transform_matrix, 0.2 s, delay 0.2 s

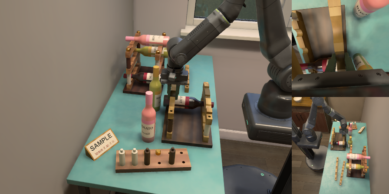R 503 42 141, 0 0 -100, 100 4 0, 22. Base. Camera 452 985 757, 15 -82 -55, -98 -19 1
matrix: -0.043 0.999 -0.001 0.503 0.999 0.043 0.003 0.042 0.003 -0.001 -1.000 0.141; gripper: 0.022
base: 0.000 0.000 0.000

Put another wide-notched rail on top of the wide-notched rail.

matrix: -0.043 0.999 0.000 0.503 0.999 0.043 0.003 0.042 0.003 0.000 -1.000 0.130; gripper: 0.000
